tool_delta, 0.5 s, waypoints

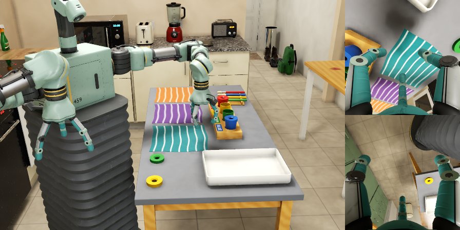R -333 488 900, 0 100 0, 67 0 74, 142, tips 0 -82 147, 71 41 147, -71 41 147. L 105 625 1331, 1 100 0, -49 1 -87, 78, tips 0 47 146, 41 -24 147, -41 -23 146. Base. Camera 739, -1 41 91, 100 3 0

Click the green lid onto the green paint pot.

R500499500500500500500 L395686512499499500501t500500500i500500500m500500500
